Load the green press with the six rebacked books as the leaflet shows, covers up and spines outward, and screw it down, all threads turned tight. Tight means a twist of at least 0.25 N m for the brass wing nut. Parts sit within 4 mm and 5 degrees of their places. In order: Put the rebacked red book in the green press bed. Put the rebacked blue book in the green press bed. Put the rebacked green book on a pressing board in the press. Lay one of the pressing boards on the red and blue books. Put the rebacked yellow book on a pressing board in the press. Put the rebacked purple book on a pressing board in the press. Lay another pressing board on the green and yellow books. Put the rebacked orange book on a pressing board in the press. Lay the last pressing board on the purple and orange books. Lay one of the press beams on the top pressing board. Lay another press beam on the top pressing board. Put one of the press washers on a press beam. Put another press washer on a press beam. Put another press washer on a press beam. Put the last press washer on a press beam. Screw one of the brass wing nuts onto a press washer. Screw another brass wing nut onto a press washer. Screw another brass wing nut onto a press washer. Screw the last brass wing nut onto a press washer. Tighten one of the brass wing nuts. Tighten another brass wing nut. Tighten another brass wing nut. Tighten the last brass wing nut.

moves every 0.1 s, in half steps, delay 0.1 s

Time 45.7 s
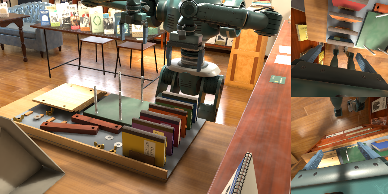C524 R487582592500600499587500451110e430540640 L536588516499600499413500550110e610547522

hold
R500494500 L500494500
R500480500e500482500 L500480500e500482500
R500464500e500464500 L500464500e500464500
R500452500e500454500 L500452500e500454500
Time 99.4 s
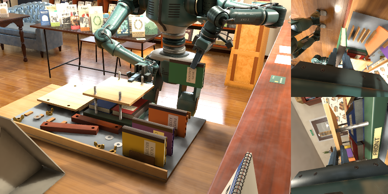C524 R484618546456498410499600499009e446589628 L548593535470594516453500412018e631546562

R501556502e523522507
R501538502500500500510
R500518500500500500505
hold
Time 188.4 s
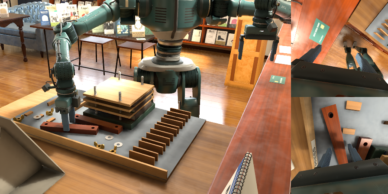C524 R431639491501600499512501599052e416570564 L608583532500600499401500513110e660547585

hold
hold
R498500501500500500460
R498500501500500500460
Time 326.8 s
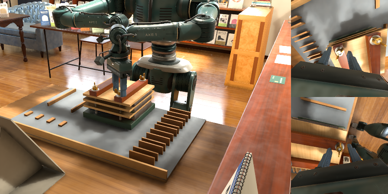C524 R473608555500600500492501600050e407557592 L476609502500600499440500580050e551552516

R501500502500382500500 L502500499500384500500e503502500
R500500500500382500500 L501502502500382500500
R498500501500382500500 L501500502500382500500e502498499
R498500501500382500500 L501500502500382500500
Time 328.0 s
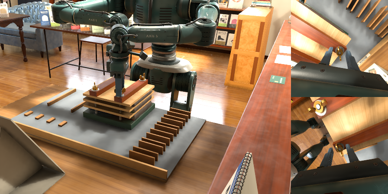C524 R473608555499600499442499419037e407552592 L477609503499600500492500400037e552555516

L500500500
hold
R500500500500508500500 L501500502500508500500
R501500502500548500500 L500500500500548500500e502490499
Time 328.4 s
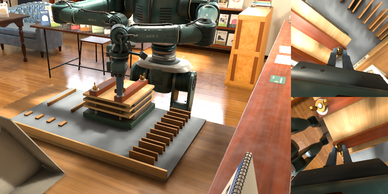C524 R472608555500600500443500418018e407552592 L477609503499600500494500400018e552555516

R501500502500592500500e500500500 L500500500500590500500
R501500502500614500500 L500500500500612500500
R503500500500618500500 L500500500500616500500
R503500500500618500500 L500500500500618500500
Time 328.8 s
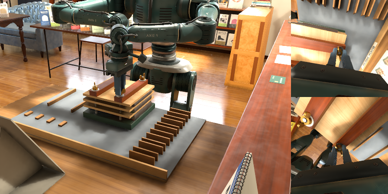C524 R473608555500600500409500459018e406552592 L477609502499600500444499417018e552553516

R503500500500618500500 L499500498500618500500e500492500
R502500499500618500500 L499500498500618500500
R502500499500618500500 L499500498500618500500
R502500499500618500500e500504500 L499500498500618500500
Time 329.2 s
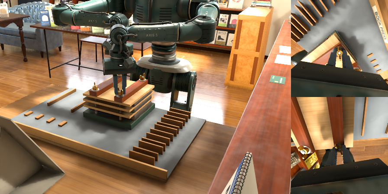C524 R473608555500600499409500542018e407555592 L477609502500600500401500488018e551552516

R502500499500618500500 L499500498498618501500e502490499
R502500499500618500500 L499500498498616501500
R500500497500618500500 L499500498500616500500
R500500497500618500500 L497500500500618500500
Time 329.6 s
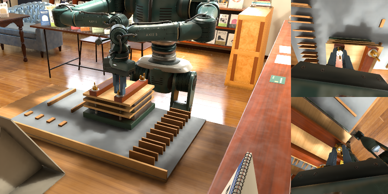C524 R473608555500600499471501596018e407556592 L476609502499600500425500566018e551551516

R499500498500618500500 L497500500498618501500e500496500
R499500498500620500500 L497500500498618501500
R499500498500618500500 L498500501498616501500
R499500498500618500500 L498500501500616500500e500498500
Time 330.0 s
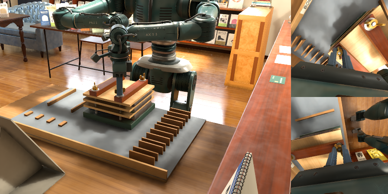C524 R473608555500600499554501584018e407559592 L476609503499600500500500600018e551551516

R499500498500618500500 L498500501500618500500
R497500500500620500500e500510503 L498500501498618501500
R497500500500618500500 L498500501498618501500e502492499
R498500501500618500500 L498500501498618501500
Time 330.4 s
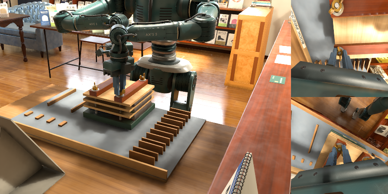C524 R473608555500600499599500515018e408562593 L476609503499600500575501566018e551551516

R498500501500618500500 L498500501500618500500
R498500501500618500500 L500500500500618500500
R498500501500618500500e502514503 L500500500500618500500e502496499
R498500501500620500500 L500500500498618501500
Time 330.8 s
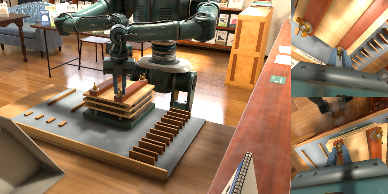C524 R473608555500600499576500435018e409566593 L477609503500600500599500487018e551550516

R500500503500620500500 L500500500500618500500
R500500503500618500500 L500500500500618500500e500498500
R500500503500610500500 L500500500500610500500
R501500502500570500500 L500500500500570500500
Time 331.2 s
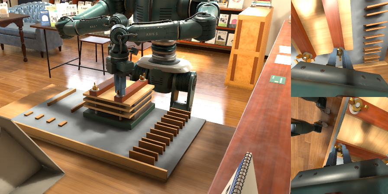C524 R472608555500600499501499400018e409569594 L477609503500600500556500417018e551550516

R500500500500528500500
L500500500501504502500
hold
hold
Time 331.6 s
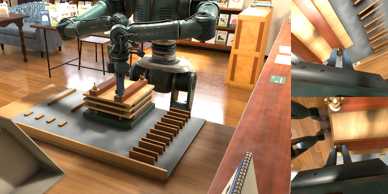C524 R472608555500600499470499405018e410571594 L477609503499600500528500404018e552550516

R500500500500452500532 L500500503500470500532
R500500500500404500500 L500500503500440500500e500498500
R500500500500384500500 L498500501500426500500
R499500498500384500500 L499500498500426500500
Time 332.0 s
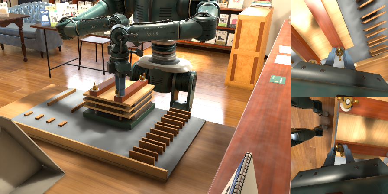C524 R472608555500600499502499400032e410570594 L477609503499600500547500412030e552550516

R499500498500382500500 L500502500500426500500
R500500497500382500500 L500500500500426500500e500500500
R502500499500382500500 L498500501500426500500
R500500500500382500500 L497500500500426500500
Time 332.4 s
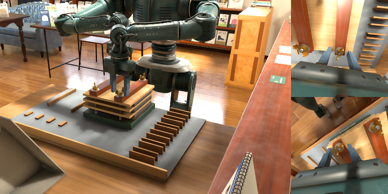C524 R472608555500600499577500436050e409566594 L477609503499600499586500448050e552550516

R500500500500382500500 L498500501500426500500e500498500
R502500499500382500500e498480494 L500500500500426500500
R503498500500382500500 L499500498500426500500
R503498500500382500500 L499498498501426502500
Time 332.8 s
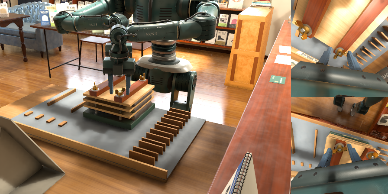C524 R473609555500600499599500516050e408562593 L476609503499600499600501500050e551550516

R501500502500382500500 L500500500501426502500
R500500500500382500500 L500500500500426500500
R500500500500382500500 L499502498502426499500e496498501
R500500500500382500500 L499500498502426499500
